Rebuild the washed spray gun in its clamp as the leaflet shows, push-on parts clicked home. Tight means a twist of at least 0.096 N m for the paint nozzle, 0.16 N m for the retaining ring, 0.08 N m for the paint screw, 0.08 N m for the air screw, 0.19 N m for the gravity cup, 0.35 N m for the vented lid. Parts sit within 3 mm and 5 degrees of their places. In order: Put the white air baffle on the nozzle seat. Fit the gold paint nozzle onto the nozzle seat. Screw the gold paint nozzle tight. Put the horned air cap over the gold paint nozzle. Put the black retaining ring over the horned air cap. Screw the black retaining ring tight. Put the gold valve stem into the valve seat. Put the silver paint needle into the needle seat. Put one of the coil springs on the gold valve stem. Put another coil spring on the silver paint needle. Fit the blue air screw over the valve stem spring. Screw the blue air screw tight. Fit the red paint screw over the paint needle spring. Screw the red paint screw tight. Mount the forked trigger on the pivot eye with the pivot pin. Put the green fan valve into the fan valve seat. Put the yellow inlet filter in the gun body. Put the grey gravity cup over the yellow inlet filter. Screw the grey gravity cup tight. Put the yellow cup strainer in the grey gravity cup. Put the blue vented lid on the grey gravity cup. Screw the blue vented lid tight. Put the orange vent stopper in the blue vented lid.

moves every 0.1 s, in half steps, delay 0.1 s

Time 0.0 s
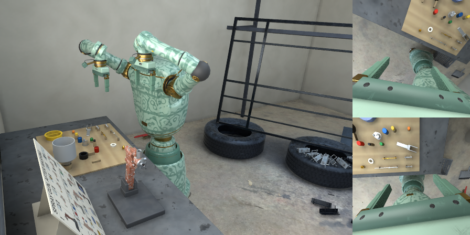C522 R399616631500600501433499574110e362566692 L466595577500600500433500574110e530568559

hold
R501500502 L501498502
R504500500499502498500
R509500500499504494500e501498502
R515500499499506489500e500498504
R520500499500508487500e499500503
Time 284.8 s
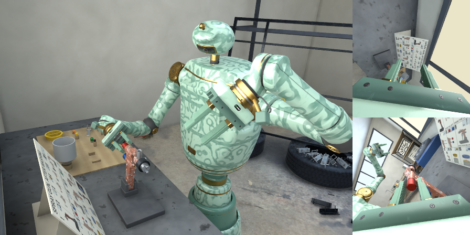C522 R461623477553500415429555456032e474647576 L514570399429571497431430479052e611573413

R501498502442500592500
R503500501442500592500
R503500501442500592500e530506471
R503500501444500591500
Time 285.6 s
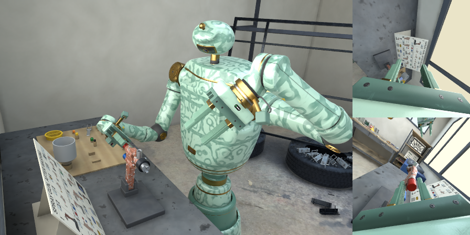C522 R461623477553499415459413475032e486650564 L514570399429571497431430479052e611573413

R503500501467500554500
R503500501494500510500
R502500499522500465500e496502505
R500498500543500432500
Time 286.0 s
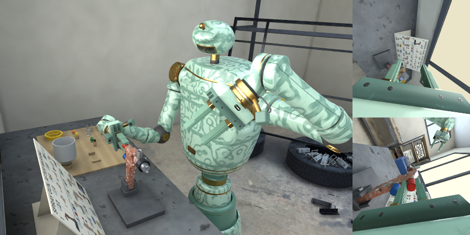C522 R461623477553499415484402491022e487650562 L514570399429571497431430479052e611573412

R500498500552500415500
R500498500555500412500e477498528
R500500500555500412500
R500500500555500412500
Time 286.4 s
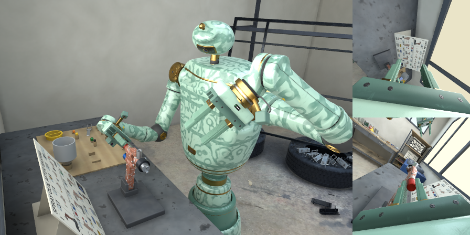C522 R461623477553500415433439458022e482649568 L514570400429571497431430479052e611573413

R500500500555500412500e476496524
R499500498553500413500
R499500498553500413500
R499500498555500412500
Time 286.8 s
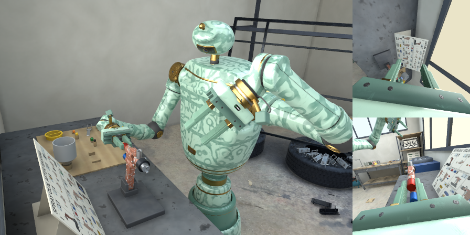C522 R461623477553499415416512447022e476648574 L514570400429571497431430479052e611573412

R500502500555500412500e475490525
R500502500554500415500
R500502500552500415500
R500502500552500415500
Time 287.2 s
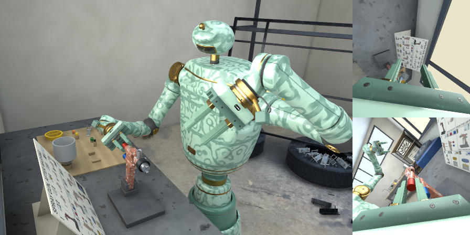C522 R461623476553500415447578467022e470645580 L514570399429571497431430479052e611573413

R500502500553500413500e475484520
R500502500553500413500
R500502500553500413500
R500500500553500413500
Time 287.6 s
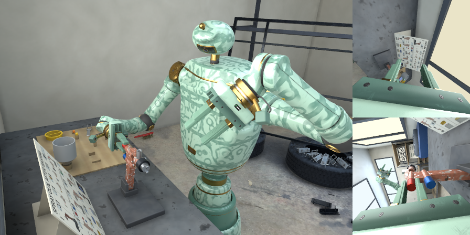C522 R461624476553500415509599506022e464641585 L514570400429571497431430479052e611573413

R500500500552500415500
R501500502552500415500
R501500502553500413500e477480517
R501500502553500413500
